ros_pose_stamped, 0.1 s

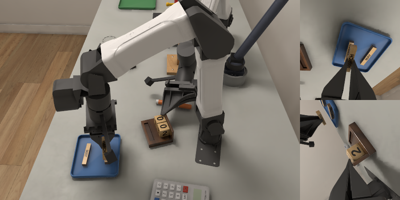R 212 278 56, 3 93 -36, -26 -34 -90, 0. L 344 441 63, 11 -14 -98, 92 38 5, 11. Camera 126 815 654, 16 -69 -71, -97 -23 0
right_pose: {position: {x: 0.2123, y: 0.2778, z: 0.0557}, orientation: {x: -0.815, y: 0.118, z: 0.061, w: 0.564}}
right_gripper: {position: 0.0000}
left_pose: {position: {x: 0.3439, y: 0.4411, z: 0.0633}, orientation: {x: 0.555, y: 0.827, z: -0.029, w: 0.086}}
left_gripper: {position: 0.0109}

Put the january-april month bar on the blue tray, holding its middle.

right_pose: {position: {x: 0.2123, y: 0.2777, z: 0.0557}, orientation: {x: -0.815, y: 0.119, z: 0.062, w: 0.564}}
left_pose: {position: {x: 0.3556, y: 0.4518, z: 0.0556}, orientation: {x: 0.562, y: 0.822, z: -0.027, w: 0.089}}
left_gripper: {position: 0.0083}
